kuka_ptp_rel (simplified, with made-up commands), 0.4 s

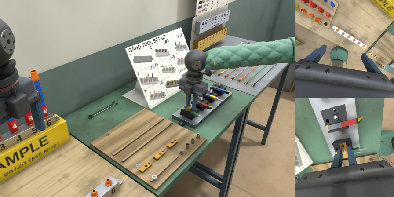R joints 51 96 -59 113 -90 81 126, 550 -668 933, 0 0 -100, -95 30 0, 18. L joints 107 28 -88 98 -74 98 -109, 744 6 1207, 0 0 -100, 0 -100 0, 110. Torso joints 642. Camera 350 268 1559, 33 -78 -53, -92 -40 0

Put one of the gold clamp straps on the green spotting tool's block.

R: PTP_REL {A1 -0.23, A2 -0.06, A3 -0.18, A4 -0.14, A5 -0.14, A6 -0.37, A7 0.17}
R: GRIP(13.9)
